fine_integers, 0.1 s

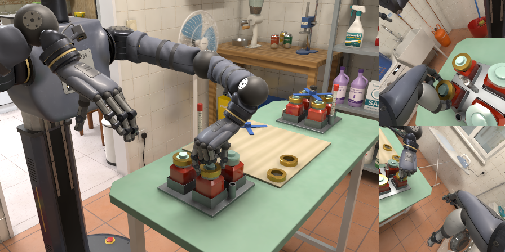R 489 -225 287, 1 0 -100, 94 34 1, 96, tips 15 -12 123, 21 106 124, 4 106 125, -13 107 122, -28 104 102. L 570 30 109, 0 -1 -100, 57 82 0, 33, tips 15 -13 124, 15 -78 126, 6 -45 62, -10 -43 56, -22 -41 51. Base. Camera 990 -635 557, -54 74 -39, 81 58 -1
48938,-22480,28719,18027,25657,33,9600,1493,-1204,12306,2112,10564,12424,395,10632,12533,-1255,10668,12163,-2815,10435,10223,56958,3037,10866,9419,29902,-73,3321,1507,-1328,12443,1488,-7774,12552,625,-4525,6238,-1001,-4295,5564,-2174,-4133,5087,0,0,0

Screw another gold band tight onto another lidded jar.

48974,-22496,28690,18030,25665,35,9600,1492,-1200,12307,2112,10562,12425,393,10631,12533,-1256,10666,12164,-2816,10434,10224,56998,2929,10873,12296,28938,-25,3382,1514,-1176,12444,1488,-7931,12554,629,-4450,6315,-1015,-4325,5542,-2115,-4093,5122,2,0,-5
